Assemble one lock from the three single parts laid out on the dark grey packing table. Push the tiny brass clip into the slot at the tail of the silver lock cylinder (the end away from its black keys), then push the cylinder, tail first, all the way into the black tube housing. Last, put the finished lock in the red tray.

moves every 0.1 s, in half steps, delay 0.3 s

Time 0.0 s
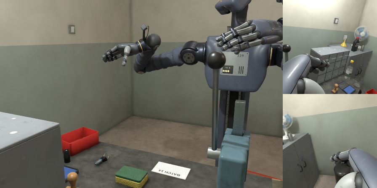C513 R467527529448563443417476550096t515488623i521606624m504606625r487607622l472604602e498543611 L564508422431557545568529567096t515512623i521394624m504394625r487393622l472396602e655551445

hold
Rm500498500
Ri498500500m500481499r500489501l500498501
Ri496500500m500456485r500458494l502476507
Ri495500500m502445462r502437467l506446496
Rm502458456r503449447l507439468
Ri498500500m502482469r502476456l505461455
Rr501496479l501489465
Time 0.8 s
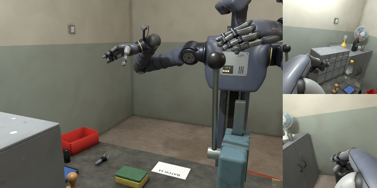C513 R467527529448563443417476550081t515488623i517606624m504562610r488563614l474577609e498543611 L564508422431557545568529567096t515512623i521394624m504394625r487393622l472396602e655551445

Rm500499494l500501483
Rm500500495r500500498
R499502498502498499500r500501496l501500497
R498506494506494498500
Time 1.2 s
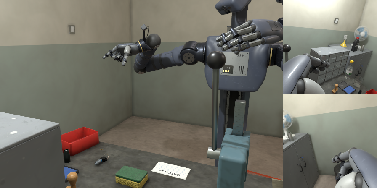C513 R467527529448563443417476550072t515488623i516605624m506544578r490539570l478539563e498543611 L564508422431557545568529567096t515512623i521394624m504394625r487393622l472396602e655551445

R493516488514488497500r500500498
R490526480524478495500r500500499e503508497
R489536472531468492500e504514499
R487540468534462493500e504516499
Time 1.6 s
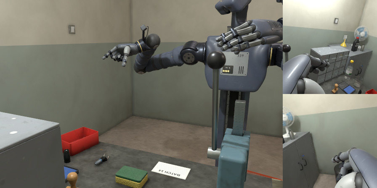C513 R466528527451567444414475544072t515488623i516605624m506544574r490540567l479539560e498544611 L564508422432557545568529567096t515512623i521394624m504394625r487393622l472396602e655551445

R487544467535456495500e506516498
R487544467533450495500e506518500
R487542468530450499500e506518500
R489538472524452501500e506518498
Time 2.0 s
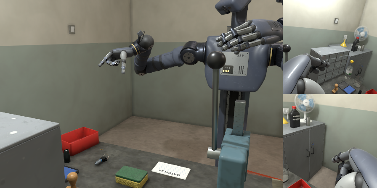C513 R464538521470583452405472511072t515488623i516605624m506544574r490540566l479539560e499547611 L564508422432557545568529567096t515512623i521394624m504394625r487393622l472396602e655551445

R490532474519454503500e506518498
R491526478513460506500e506516498
R493518483509470505500e506514498
R496512489504478505500
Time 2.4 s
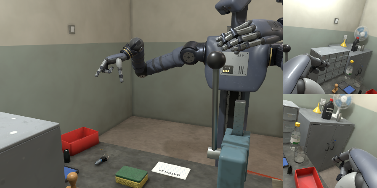C513 R462547515487591462408474471072t515488623i516605624m506544574r490540566l479539560e500550610 L564508422432557545568529567096t515512623i521394624m504394625r487393622l472396602e655551445

R498506494501488504500
hold
R500500500500498500500
hold
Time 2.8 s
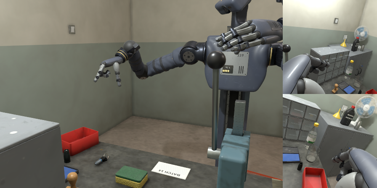C513 R460550512490593464415473454072t515488623i516605624m506544574r490540566l479539560e501552610 L564508422432557545568529567096t515512623i521394624m504394625r487393622l472396602e655551446

hold
R498510494502496499500t500504501i500496501
R495524487506490500500t500512501i500489501
R494540479513482501500t500511501i500489501
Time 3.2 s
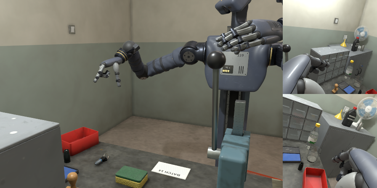C513 R460550512490593464416473453072t515488623i516605624m506544574r490540566l479539560e501552610 L564508422432557545568529567096t515512623i521394624m504394625r487393622l472396602e655551446

R491552471516476502500t500511499i500486495
R489558468518474501500t500510494i500487488
R489560468518474501500t500512487i501486483
R489564468517472500500t501512484i501490487
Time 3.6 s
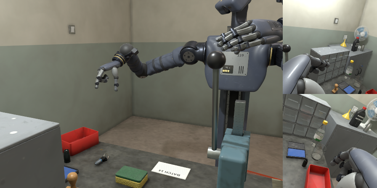C513 R459559508494596471423477441052t515500624i516591624m506544574r490540566l479539560e499548609 L564508422432557545568529567096t515512623i521394624m504394625r487393622l472396602e655551446

R492566469517472500500t501510488i501490494e470420480
R493566473518474501500t501513494i501490499
R493566477516478502500i501488500
R490564480513480501500t501511499i501489500
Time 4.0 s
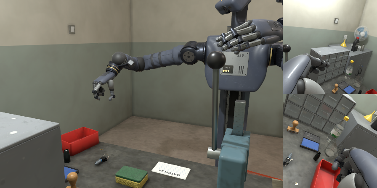C513 R457573501499599484437487423029t517515609i517575608m506544574r490540566l479539560e493534605 L564508422431557545568529567096t515512623i521394624m504394625r487393622l472396602e655551445

R492566480513480499500i501495500 L502500499
R496558480511482500500i500496500
R498542486507488501500t500504500i500499500
R500524494504494500500t500500498i501493497m500500499r500500499l500500499
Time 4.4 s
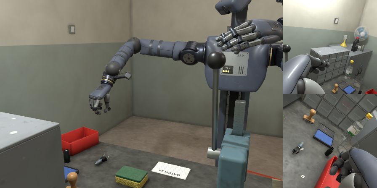C513 R455586498500600495449496414011t517527607i518563608m506544574r490540566l479539560e488511595 L564508422431557545568529567096t515512623i521394624m504394625r487393622l472396602e655551445

Rt500499500i500499500m500500501r500501500
Rt500502499i500496499m501500500
R500498500t501511496i502491496m500500498r500500498l500500498
Rt500502500i500501500m500501500r500499500l500500501
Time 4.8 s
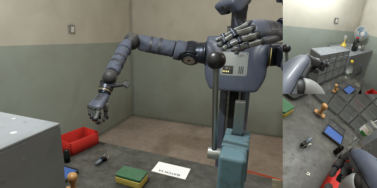C513 R454594495500600501456501410005t517531606i518559607m506543574r490540566l479539559e486505582 L564508422432557545568529567096t515512623i521394624m504394625r487393622l472396602e655551445

Rt500500501m500500501l500500501
R495496504499500503500i498507503r500500501
R486492514500500504500
R477490524502500506500e502518532
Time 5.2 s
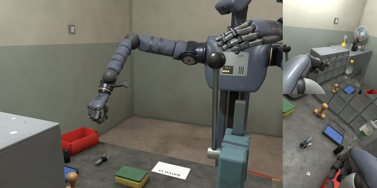C513 R454594495500600500456500410001t518535605i519558607m506544574r490540566l479539559e486505582 L564508422432557545568529567096t515512623i521394624m504394625r487393622l472396602e655551445

R470488534503502507500e503530544
R467488541504504509500e506536552
R465488547504504511500
R464492549505504513500
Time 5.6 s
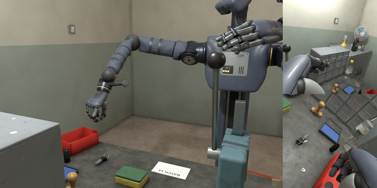C513 R450592500496600501456499410003t518534606i518560608m507543574r490540566l479539560e487509589 L564508422432557545568529567096t515512623i521394624m504394625r487393622l472396602e655551445

R466498548505504513500
R470506544506504510500e519586542
R478512537506504510500e518594529
R488518524506502509500e521600515
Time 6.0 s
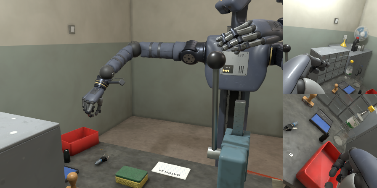C513 R442590511487599505453498412003t518534606i518560608m507543574r490540566l479539560e490521601 L564508422432557545568529567096t515512623i521394624m504394625r487393622l472396602e655551446

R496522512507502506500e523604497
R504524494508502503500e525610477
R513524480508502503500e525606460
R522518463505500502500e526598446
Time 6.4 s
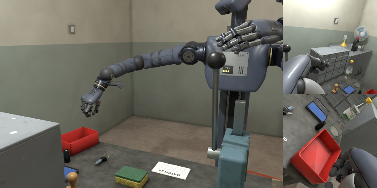C513 R438594517482598510451499413003t518534606i518560608m507543574r490540566l479539560e495543605 L564508422432557545568529567096t515512623i521394624m504394625r487393622l472396602e655551445

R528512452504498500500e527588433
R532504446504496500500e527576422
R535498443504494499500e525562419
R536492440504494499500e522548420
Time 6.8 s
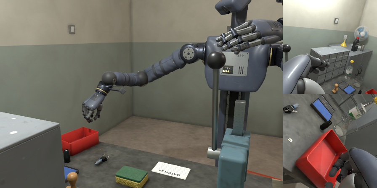C513 R442598510481597514451503413003t518534606i518560608m507543574r490540566l479539560e500565593 L564508422432557545568529567096t515512623i521394624m504394625r487393622l472396602e655551445

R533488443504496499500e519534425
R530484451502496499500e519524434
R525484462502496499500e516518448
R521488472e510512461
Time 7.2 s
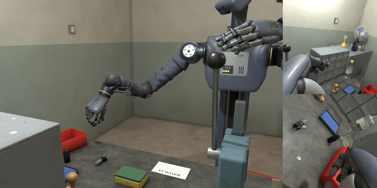C513 R450597497481597516455506411003t518534606i518560608m507543574r490540566l479539560e505576575 L564508422432557545568529567096t515512623i521394624m504394625r487393622l472396602e655551445

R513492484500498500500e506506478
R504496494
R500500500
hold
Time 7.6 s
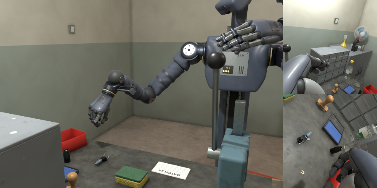C513 R454594490481597516457507410003t518534606i518560608m507543574r490540566l479539560e507579566 L564508422432557545568529567096t515512623i521394624m504394625r487393622l472396602e655551445

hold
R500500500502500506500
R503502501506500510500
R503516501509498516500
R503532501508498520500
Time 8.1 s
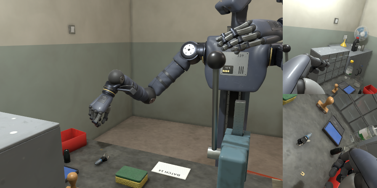C513 R454594490479596517457507410003t518534606i518560608m507543574r490540566l479539560e508579566 L564508422432557545568529567096t515512623i521394624m504394625r487393622l472396602e655551445

R503556501506500515500
R501576502503500507500
R500576500
R500564500501500502500
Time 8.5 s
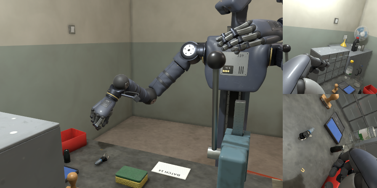C513 R454601491468592523457507410003t518534606i518560608m507543574r490540566l479539560e510582569 L564508422432557545568529567096t515512623i521394624m504394625r487393622l472396602e655551445

R502544499
R502528499
R501514502
hold
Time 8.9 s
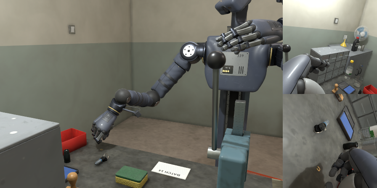C513 R454615491467591523457507410003t518534606i518560608m507543574r490540566l479539560e514585571 L564508422432557545568529567096t515512623i521394624m504394625r487393622l472396602e655551445

hold
hold
hold
hold
R499500498505498513500
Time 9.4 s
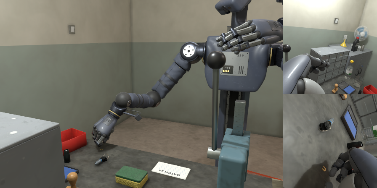C513 R454617491467591523457507410003t518534606i518560608m507543574r490540566l479539560e515586571 L564508422432557545568529567096t515512623i521394624m504394625r487393622l472396602e655551445

R500504496512498523500
R501506493514498529500
R500506494515498533500
R500508496516498534500
R500510496515498533500
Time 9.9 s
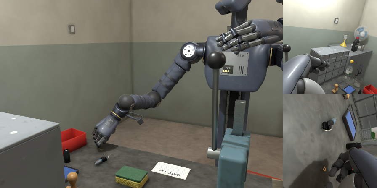C513 R454617490453584529457507410003t518534606i518560608m507543574r490540566l479539560e516586571 L564508422432557545568529567096t515512623i521394624m504394625r487393622l472396602e655551445

R500514496510498524500
R499516496507498517500
R500510500
R504504499
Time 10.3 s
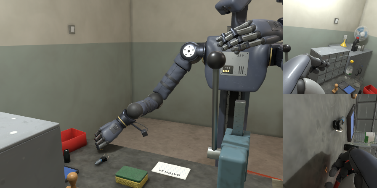C513 R453619489436567536456507410003t518534606i518560608m507543574r490540566l479539560e518588569 L564508422432557545568529567096t515512623i521394624m504394625r487393622l472396602e655551445

R515504494
R527504487
R531504485
R527504487
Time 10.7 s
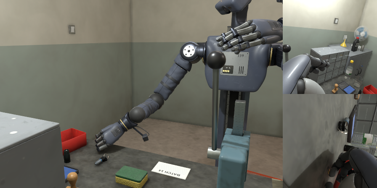C513 R454620489433564537457506410003t518534606i518560608m507543574r490540566l479539560e519589569 L564508422432557545568529567096t515512623i521394624m504394625r487393622l472396602e655551445

R516504491
hold
Ri500501501
hold
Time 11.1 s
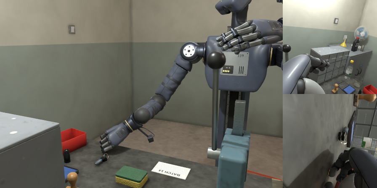C513 R459620486433564537457506410003t518534606i518560608m507543574r490540566l479539560e521590567 L564508422431557545568529567096t515512623i521394624m504394625r487393622l472396602e655551445

R503502501
R503492501498500494500
R501480502495500487500i500501500
R498480501492500480500
R498488501487502473500i500500499
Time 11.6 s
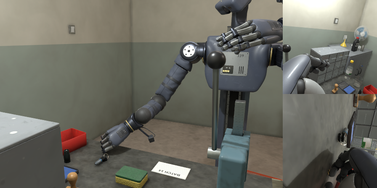C513 R459619486433565537457506410003t518534606i518561608m507543574r490540566l479539560e521590567 L564508422431557545568529567096t515512623i521394624m504394625r487393622l472396602e655551445

R498496501484502470500
R498496501484502470500
R498498501485500469500
R500498500485500469500
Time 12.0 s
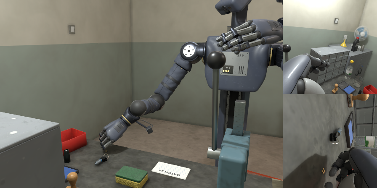C513 R460617485448580530457506410003t518534606i518561608m507543574r490540566l479539560e519589567 L564508422431557545568529567096t515512623i521394624m504394625r487393622l472396602e655551445

R500498500484502470500
R498500501484502470500
R497500499484502470500
R499500498484502470500
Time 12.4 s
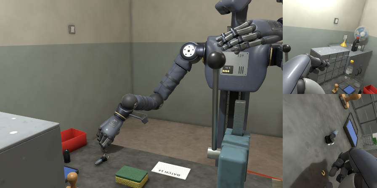C513 R460617485465591521458505409003t518534606i518561607m507543574r490540566l479539560e518588568 L564508422432557545568529567096t515512623i521394624m504394625r487393622l472396602e655551445

R500500500484500470500
R498500501485500469500
R498500501485502469500
R500502500484502470500
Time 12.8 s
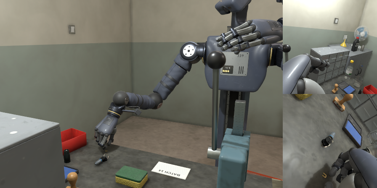C513 R461617484491599508458503409003t518534606i518561607m507543574r490540566l479539560e517587568 L564508422432557545568529567096t515512623i521394624m504394625r487393622l472396602e655551445

R500504500484500470500
R500502500484502470500
R498502501485502469500
R498504501485500469500
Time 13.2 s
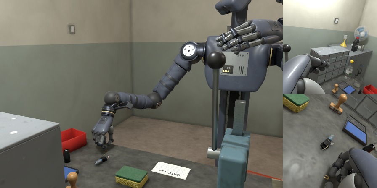C513 R462618484514599495458502409003t518534606i518561607m507543574r490540566l479539560e515586566 L564508422432557545568529567096t515512623i521394624m504394625r487393622l472396602e655551445

R498502501485502474500
R500502500487502477500
R501504502491500484500
R498502501496500489500
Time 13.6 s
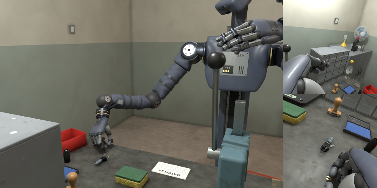C513 R462618484535592483457500410003t518534606i518561607m507543574r490540566l479539560e514585563 L564508422432557545568529567096t515512623i521394624m504394625r487393622l472396602e655551445

hold
hold
R501500502500500500500
hold
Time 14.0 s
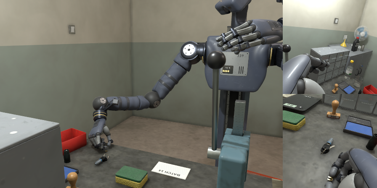C513 R462618483544587479457500410003t518534606i518561607m507543574r490540566l479539560e513584562 L564508422432557545568529567096t515512623i521394624m504394625r487393622l472396602e655551445

R500502500
R497506493
R496510484500498500500
R494512485
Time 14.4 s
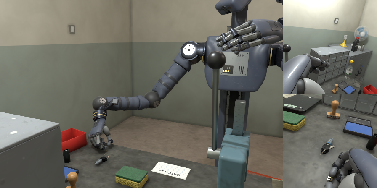C513 R462618484544587479457500410003t518534606i518561607m507543574r490540566l479539560e513584562 L564508422432557545568529567096t515512623i521394624m504394625r487393622l472396602e655551445

R496514491
R499514496
R500512500
R502512499
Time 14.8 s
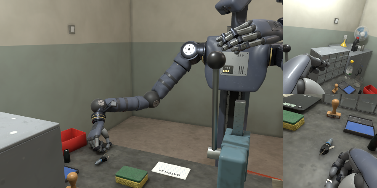C513 R461621481544587479457500410003t518534606i518561607m507543574r490540566l479539560e513583559 L564508422432557545568529567096t515512623i521394624m504394625r487393622l472396602e655551445

R502514499t499499501i500500501
hold
Rt499503501i500497501
Rt499504501i500496501
hold
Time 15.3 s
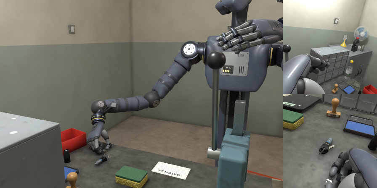C513 R461622481543587479457499410003t519533606i519560607m507543574r490540566l479539560e512583558 L564508423431557545568529567096t515512623i521394624m504394625r487393622l472396602e655551445

Ri500496501
Ri500496501
Rt498502501i500496501
Rt499499500i500499500
Rt500503497i501497497m500500498r500500498l500500498
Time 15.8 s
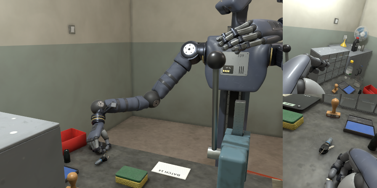C513 R461622481543588479457499410000t519537606i519556607m507543574r490540566l479539560e512583558 L564508423431557545568529567096t515512623i521394624m504394625r487393622l472396602e655551445

Rt500507495i502493495m500500497r500500497l501500497
Rt500508496m500500497
Rm500500497r500500497l501501497
Ri500492497m500500497r500500497
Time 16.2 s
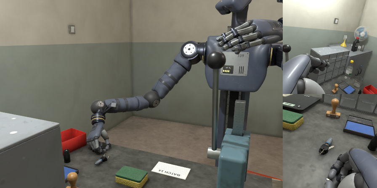C513 R461622480543588479457499410000t519536605i519555607m507543573r490540565l478539559e512583558 L564508422431557545568529567096t515512623i521394624m504394625r487393622l472396602e655551445

Rm500500497l500500498
Rm500500497r500500497l500500498
hold
R501512504m500500497r500501497l500501498
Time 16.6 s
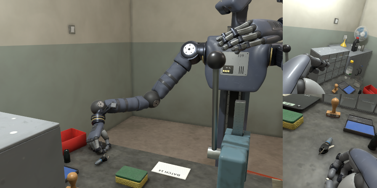C513 R461622480544587479457499410000t519537605i519555607m507544569r490540561l479540555e512583558 L564508422431557545568529567096t515512623i521394624m504394625r487393622l472396602e655551445

R501504502
R499496498m500500497l500501498
R498484490500496504500t500509495i502492496m500501498r499501499
R497476482496490510500t500508496m500501498
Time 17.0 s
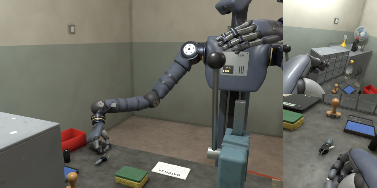C513 R461622480544588479457499410000t519536606i519555607m507544566r490541558l479541553e512583558 L564508422431557545568529567096t515512623i521394624m504394625r487393622l472396602e655551445

R498478475494484517500t500505497i501496498r500501499l500501499
R498486468494480522500t500504498i499497498r500501499
R495490467493478525500r500502499
R496490469492476527500
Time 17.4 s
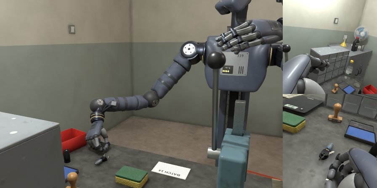C513 R460618477538590480464495407000t519536606i520554608m507545563r490541557l478541551e511581556 L564508422432557545568529567096t515512623i521394624m504394625r487393622l472396602e655551445

R498490473492476527500l500500501
R498488473491478525500
R498490473491478525500
R499490470492476527500
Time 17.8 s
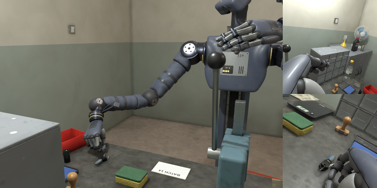C513 R458616470523595480484484403000t518536606i519555608m507545563r490543556l478542551e510579552 L564508422432557545568529567096t515512623i521394624m504394625r487393622l472396602e655551445

R500490472492476527500
R498488473491478525500
R498490473491478525500
R496490474492478527500
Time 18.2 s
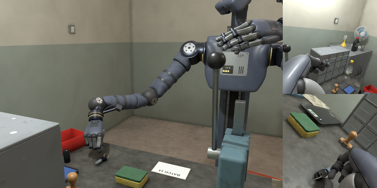C513 R457614463507597477505477403000t518536606i519555608m507545563r490543556l478542552e509577548 L564508422432557545568529567096t515512623i521394624m504394625r487393622l472396602e655551445

R496490474492478527500
R498490473493476525500
R499492477493476525500
R499494481492476527500
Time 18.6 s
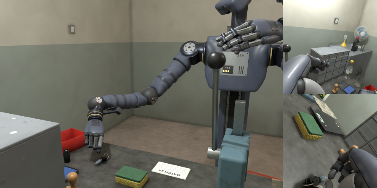C513 R456611457492595471527474407000t518536606i519555608m507545563r490543556l478542552e509575545 L564508422432557545568529567096t515512623i521394624m504394625r487393622l472396602e655551445

R499498487492476527500
R500500494491478525500
R501500497491478525500
R501502497492476527500
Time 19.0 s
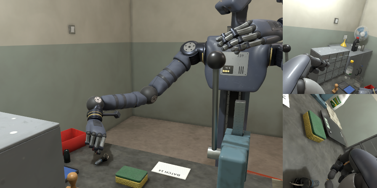C513 R455610453479591463549477416000t518536606i519555608m507545563r490543556l478542552e508572542 L564508422432557545568529567096t515512623i521394624m504394625r487393622l472396602e655551445

R501502497493476526500
R501502497493478525500
R501502497491478525500
R499502498491478525500
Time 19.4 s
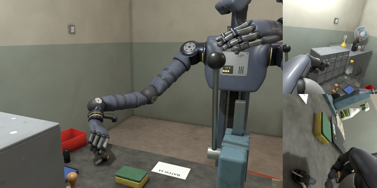C513 R455610451469583453567484427000t518536606i519555608m507545563r490543556l478542552e508573543 L564508422432557545568529567096t515512623i521394624m504394625r487393622l472396602e655551445

R499502498493478525500
R501502497496480521500
R499500498495486515500
R500500500497492510500
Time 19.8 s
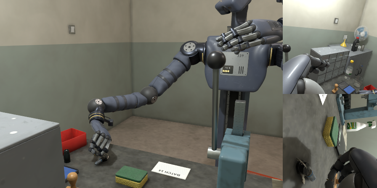C513 R454610450463573442580494441000t518536606i519555608m507545563r490543556l478542552e508573543 L564508422432557545568529567096t515512623i521394624m504394625r487393622l472396602e655551445

R501500502500496504500
hold
hold
hold
